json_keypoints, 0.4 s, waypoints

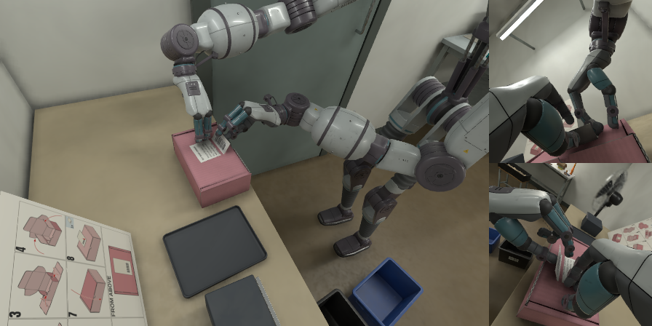R 802 -64 899, 0 1 -100, -4 100 1, 15, tips 21 40 153, 30 75 155, 6 76 155. L 742 -19 918, 84 18 -51, -46 -27 -85, 6, tips 21 -39 153, 24 -77 155, 9 -54 92. Base. Camera 892 565 1474, -24 -62 -75, -96 28 7
{"right": {"points": [802.2, -65.8, 1018.9, 803.2, -81.6, 898.6, 801.7, -46.5, 899.2], "thumb": [21.2, 39.7, 153.1], "index": [29.9, 75.0, 154.7], "middle": [5.9, 75.5, 154.8]}, "left": {"points": [641.3, -40.8, 979.0, 735.8, -22.1, 906.3, 747.9, -15.1, 928.7], "thumb": [21.5, -38.9, 153.0], "index": [23.7, -77.1, 154.5], "middle": [8.8, -54.3, 92.4]}, "base": [0.0, 0.0, 0.000]}

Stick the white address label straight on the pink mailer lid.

{"right": {"points": [802.4, -67.3, 1013.5, 803.1, -84.5, 893.2, 801.5, -45.8, 893.8], "thumb": [20.3, 35.8, 153.9], "index": [29.9, 75.2, 154.8], "middle": [5.9, 75.5, 153.8]}, "left": {"points": [643.2, -41.5, 977.8, 737.7, -22.3, 905.6, 747.5, -16.7, 923.0], "thumb": [21.6, -41.5, 153.0], "index": [23.7, -75.0, 154.5], "middle": [8.8, -54.3, 93.4]}}
